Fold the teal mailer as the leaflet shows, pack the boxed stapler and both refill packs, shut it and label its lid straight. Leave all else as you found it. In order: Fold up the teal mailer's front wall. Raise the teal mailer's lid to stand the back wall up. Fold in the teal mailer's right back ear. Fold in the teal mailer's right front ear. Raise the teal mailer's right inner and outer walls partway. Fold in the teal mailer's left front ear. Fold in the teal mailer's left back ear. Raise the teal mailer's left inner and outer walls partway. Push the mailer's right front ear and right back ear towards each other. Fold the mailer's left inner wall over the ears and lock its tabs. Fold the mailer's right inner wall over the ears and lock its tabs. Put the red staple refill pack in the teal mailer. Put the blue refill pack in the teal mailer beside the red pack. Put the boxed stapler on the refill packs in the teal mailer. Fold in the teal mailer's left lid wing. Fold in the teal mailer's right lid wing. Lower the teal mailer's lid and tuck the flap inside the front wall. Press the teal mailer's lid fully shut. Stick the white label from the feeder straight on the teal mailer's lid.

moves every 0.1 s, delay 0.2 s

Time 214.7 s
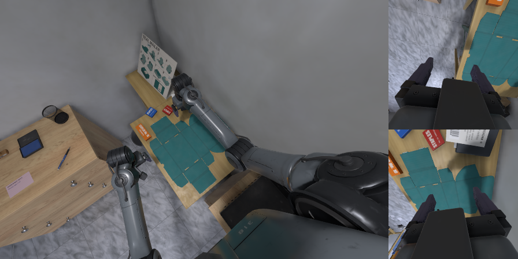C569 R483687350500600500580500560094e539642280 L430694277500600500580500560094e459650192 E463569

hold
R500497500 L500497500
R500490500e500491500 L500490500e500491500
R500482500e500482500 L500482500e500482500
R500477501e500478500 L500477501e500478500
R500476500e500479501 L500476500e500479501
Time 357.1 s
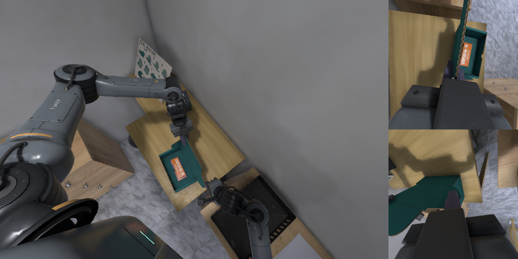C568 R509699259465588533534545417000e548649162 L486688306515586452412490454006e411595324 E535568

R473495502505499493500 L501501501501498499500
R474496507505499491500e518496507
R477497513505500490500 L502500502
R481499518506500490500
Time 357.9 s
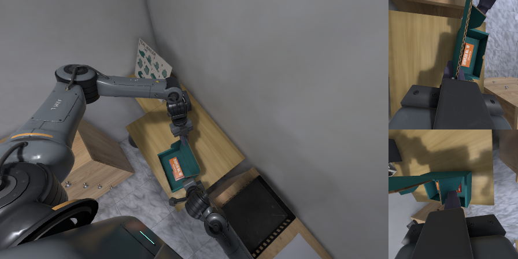C568 R490697265486589543545545423000e557648172 L485688306514586452411490455007e411596324 E535568

R507503523502499497500
R508503518502500498500
R506502509501500498500
L499501499
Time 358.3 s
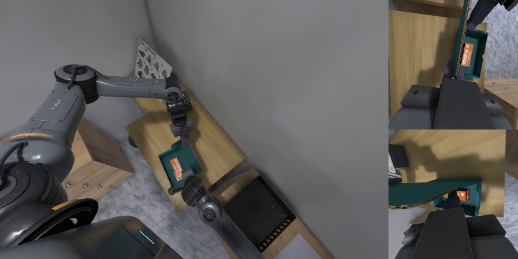C568 R492699276493588547549544425000e557647183 L486688306516586452412490454006e411596324 E535568

R502501501
hold
hold
hold
hold
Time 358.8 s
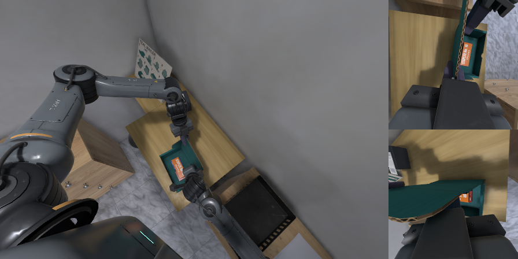C568 R493699279494587548550544425000e557647185 L486688306517586452412491453006e410596324 E535568

hold
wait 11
R487498482499501503500
R474496465497499505510e503501489
R473501457498490499508e514496498
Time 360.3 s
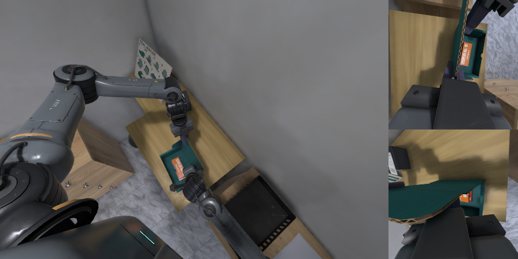C568 R493699279494587548550544425000e557647185 L486688306516586452412491453006e410596324 E535568

R481506460501480492516e524489512
R490511462503474488500e529483523
R495514466504471485527
R499514474503469485500
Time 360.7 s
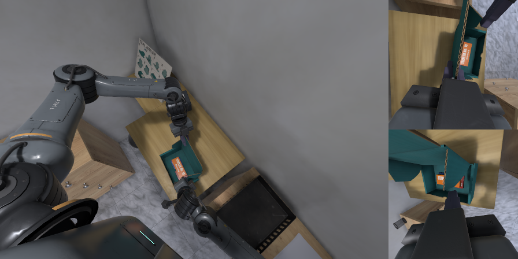C568 R483699262489588545561542433000e563644185 L486688306516586452412491454006e410596324 E535568

R501512483502469486540
R503511493502469487538
R505510503501468488538e507492510
R507509507501468488500e506492511
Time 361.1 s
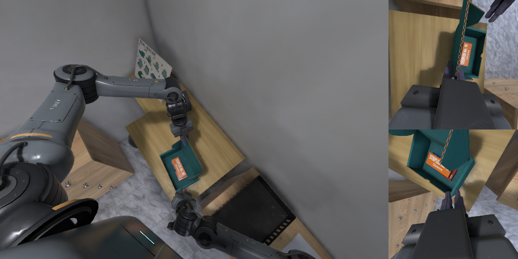C568 R482705251488589545592527471018e572637197 L486688306516586452412491454006e410596324 E535568

R508509509502468489524e506490515
R508509509502468490500e507487520
R507508508502471491500e506486521
R504504505501482495500
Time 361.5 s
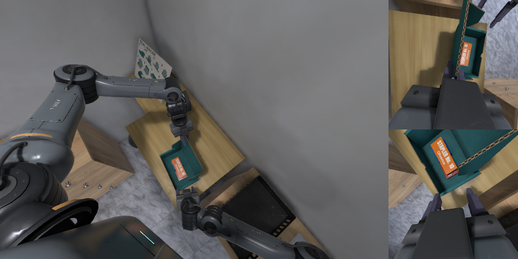C568 R485710253483590541598509520069e575633203 L486688306516586452412491454006e410596324 E535568

hold
R500501499
hold
hold
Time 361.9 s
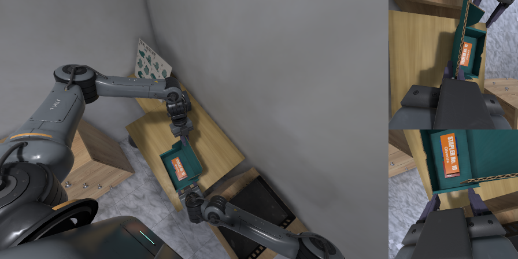C568 R487712256480591537588501547070e577629209 L486688306516586452412491454006e410596324 E535568

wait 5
R499500500
hold
hold
R499500499
hold
L500500500
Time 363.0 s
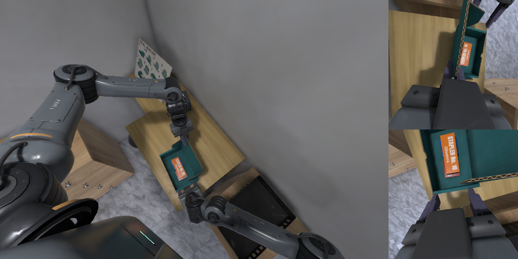C568 R487712256480591537589501546070e577629208 L486688306516586452412491454006e410596324 E535568

hold
hold
hold
R501509504 L500500500500500500511
R502518508
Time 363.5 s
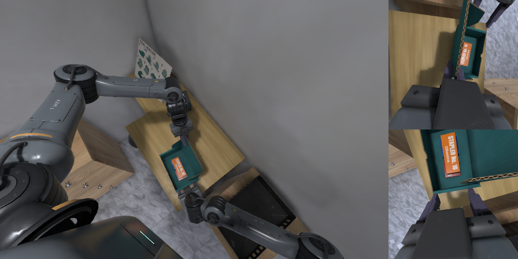C568 R487712255480591537589501546070e577629208 L486688306516586452412490454006e410596324 E535568

R501517507
R501511504
R501508502
R501509501500500499500 L500498500
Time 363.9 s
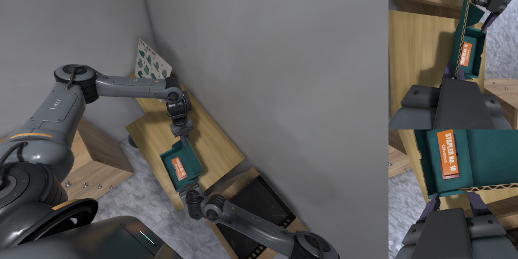C568 R487718258480591537589501546070e575630209 L486688306516586452412490454015e411596324 E535568

R501510501 L502487499503500502500
L504475499507500503500
L505470499509501504500
L505471499508501504500e507483507
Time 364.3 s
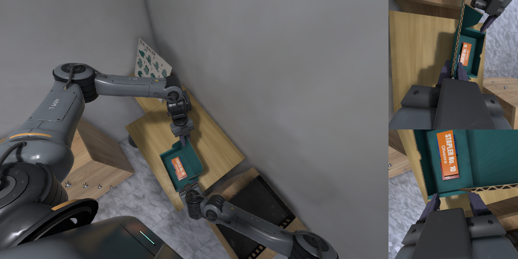C568 R487718258480590538589500546070e574630210 L487684305514588455412490453017e410595324 E535568

L504482499e506487505
L500494500501500501500
hold
L500500501500500500482
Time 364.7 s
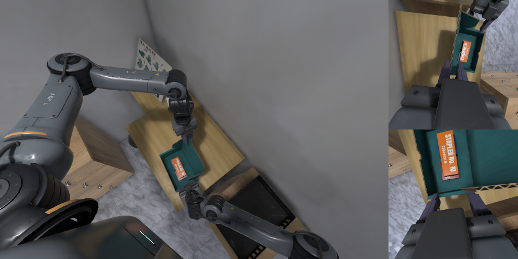C568 R487718258480590538589500546070e574630209 L489675305510592463412491453017e412588327 E535568

hold
L499499500
hold
hold
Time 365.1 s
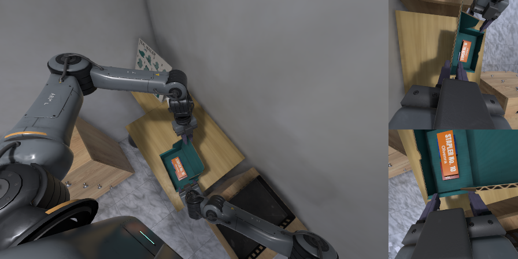C568 R487718258480590538589500546070e574630210 L489675305510593463412491453017e412588327 E535568

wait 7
L500499501
hold
hold
L501503502507500486500
L503505502514500472500
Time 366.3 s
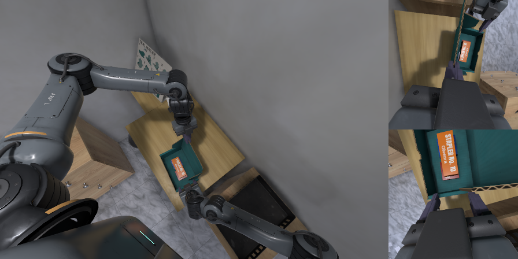C568 R487718258480590538589500546070e574630210 L489675305510592463412491454002e412588327 E535568

L498508499516500468500
L497510498516500467500
L495510496516500468500
R501510500 L494510496515500470500
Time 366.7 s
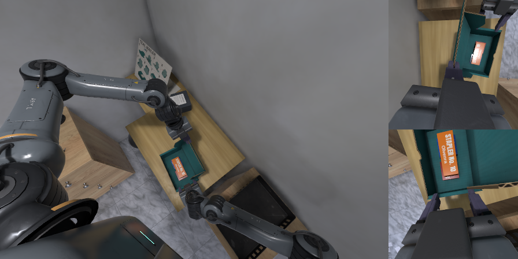C568 R487718258480590538589500546070e574630209 L490676305539589478415527455002e392589320 E535568

L495512497515500470500
L496513497515500470500
L495514497515499470500
L494514497516498471500e511538491
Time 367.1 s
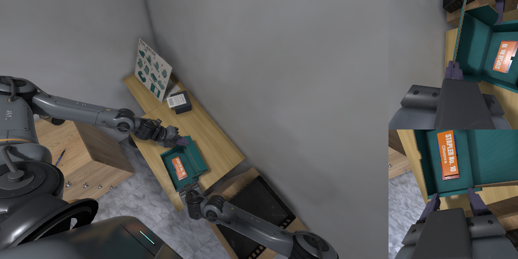C568 R487718258480590538589500545070e574630209 L488680304577564497439573468002e374589307 E535568

L495509497511498481500
hold
L499501500501499499500
hold
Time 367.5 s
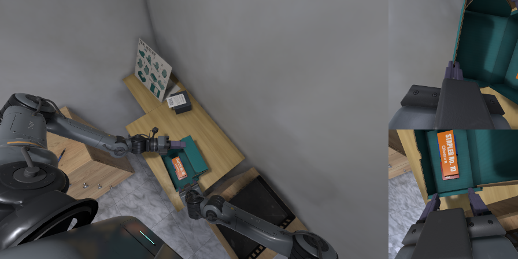C568 R487718258480590539589500545070e574630209 L485684303595529507472595486002e376602303 E535568

hold
L500501500500499500511
hold
hold
hold
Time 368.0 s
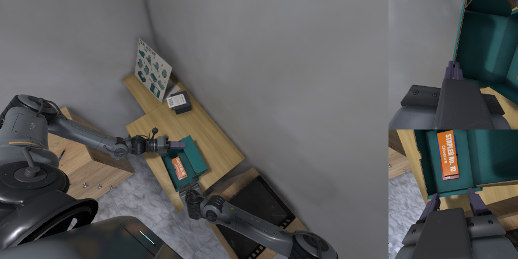C568 R487718258480590539589500545070e574630209 L485685303596526507475596487002e376603303 E535568

hold
hold
L499501499500500501513
L499504499499500502500
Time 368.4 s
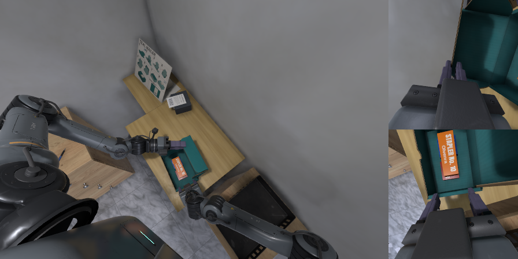C568 R487718258480590539589500545070e574630209 L485685303596526508475596487013e376603303 E535568

L498507499499500503507
L495509498498500504500
L492509496497500505500
L488508494496500507500
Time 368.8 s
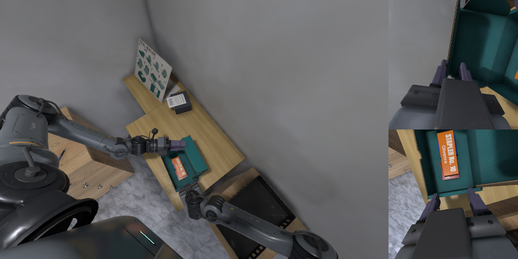C568 R487718258480590539589500545070e574630209 L485686303595529508473595486034e376603303 E535568

L482508491495500510500
L476510487493500513500
L471511485492500516503
L468514482490500519500
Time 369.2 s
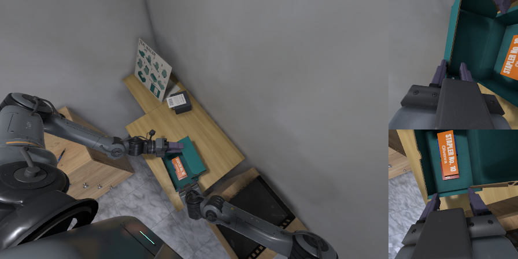C568 R487718258480590539589500545070e574630209 L480689301592539506463591481034e374600302 E535568

L465518481489500521500
L465523481489500520500
L467527482489500519500
L473530485491500517500
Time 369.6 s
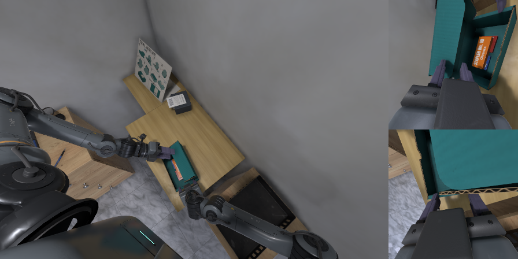C568 R487718258480590539589500545070e574630209 L466695293578562499441574469037e368590301 E535568

L480530489493500513500
L486527492495500509500
L491524495497501507500
L494522496498501504500
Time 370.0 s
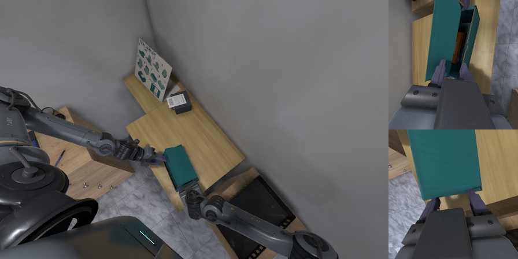C568 R487718258480590539589500545070e574630209 L454707287562578491426554460037e368590302 E535568

L496521497499500502500
L497514498
hold
L502501500
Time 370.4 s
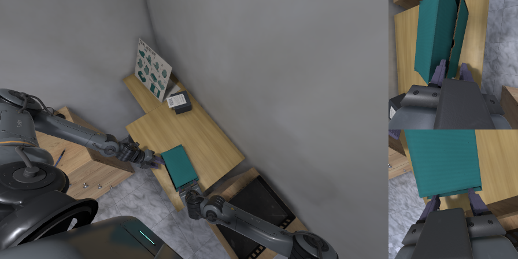C568 R487718258480590539589500545070e574630209 L450717285556582488422547459037e371596302 E535568

hold
hold
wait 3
L499486497500501499500
L499472495501501501491
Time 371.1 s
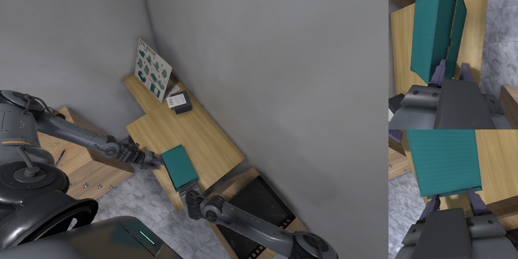C568 R487718258480590539589500545070e574630209 L450718285556582488422547459037e372597302 E535568

L511470498505498510500
L526473502510494518483
L533477504512493520500e522514516
L532482503511493519500e537524523
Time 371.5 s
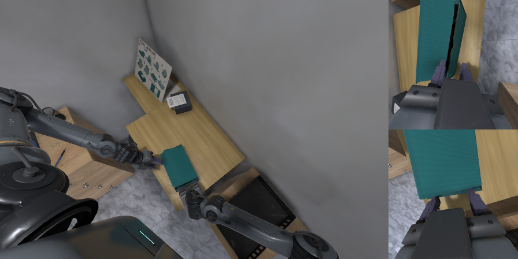C568 R487718258480590539589500545070e575630209 L450709284550586491419543459037e369591302 E535568

L530490504508495517500e550530526
L528506501502498513500e555532522
L522519500499500509500e547528513
L511525497e526519504
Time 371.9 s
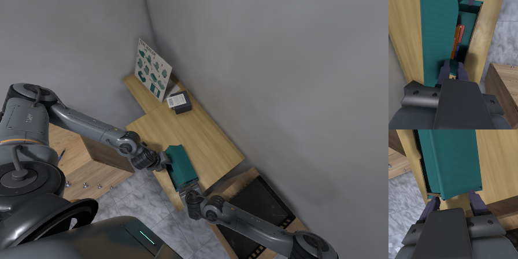C568 R487718258480590539589500545070e574630209 L463702285523597510414525456019e383599310 E535568

L502525498499500501500
L498521499
L499516500
L499514500
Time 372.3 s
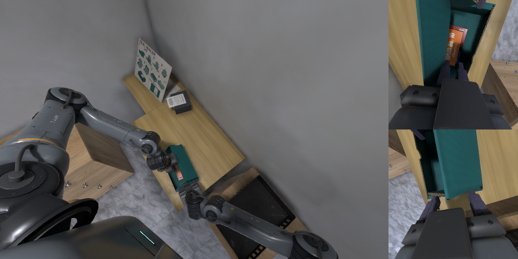C568 R487718258480590539589500545070e574630209 L468711285515598509412518456020e395608313 E535568

L500513501
L502511502
hold
hold
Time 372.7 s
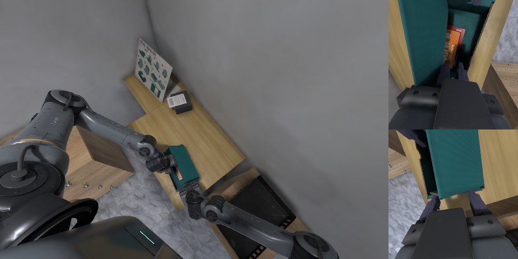C568 R487718258481590539589500545070e575630209 L467715284518598509412520456020e393609311 E535568

R501509498498498501500
hold
hold
L500494498
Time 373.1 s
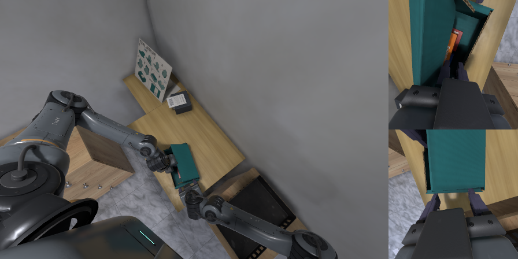C568 R487718259481590539589498546070e574630210 L467717285517598509412519456020e394609311 E535568

L496486496500500501503
L486482495501503500500
L475480493501505500507
L469476493500506500500
